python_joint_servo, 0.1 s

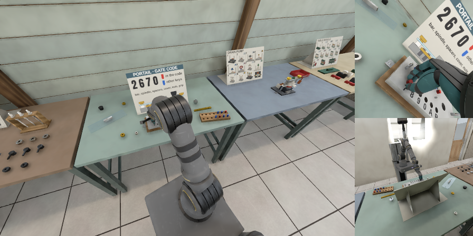R joints -6 31 -7 107 -29 8 40, 564 -13 53, 0 0 -100, 98 -21 0, 10, tips 12 28 105, 20 49 106, 6 52 105. Torso joints 517. Base. Camera 9 120 688, 59 -33 -74, -49 -87 0
arm.servo_j([-0.098, 0.538, -0.126, 1.859, -0.506, 0.132, 0.699])
arm.gripper.move(0.010)
arm.move_thumb(0.012, 0.028, 0.105)
arm.move_index(0.020, 0.049, 0.106)
arm.move_middle(0.006, 0.052, 0.105)
torso.move(0.517)
base.move(0.000, 0.000, 0.000)

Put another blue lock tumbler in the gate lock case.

arm.servo_j([-0.053, 0.500, -0.083, 1.862, -0.497, 0.167, 0.667])
arm.gripper.move(0.023)
arm.move_thumb(0.013, 0.021, 0.105)
arm.move_index(0.020, 0.058, 0.106)
arm.move_middle(0.006, 0.059, 0.105)
